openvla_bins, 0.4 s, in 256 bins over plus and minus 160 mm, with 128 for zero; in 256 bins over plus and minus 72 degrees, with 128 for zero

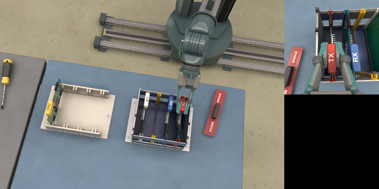R 139 49 1128, -15 93 33, -99 -16 2, 13. Base. Camera 1182, 4 -38 -92

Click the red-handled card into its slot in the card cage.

128 134 141 128 128 128 1 128 128 128
